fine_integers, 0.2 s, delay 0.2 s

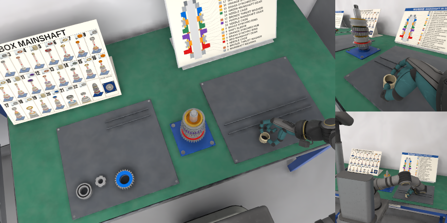R 381 -210 22, -11 64 -76, 98 17 0, 17, tips 14 18 91, 15 58 92, 5 38 53. Base. Camera 151 165 983, 41 -9 -91, -31 -95 -5
38096,-20981,2191,-16315,-19457,-5997,1725,1391,1831,9096,1462,5823,9234,518,3809,5280,0,0,0

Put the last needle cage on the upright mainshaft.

39674,-17324,7881,-16194,-19563,-5945,228,1363,2170,8940,1537,5218,9041,518,3811,5270,1,3,0
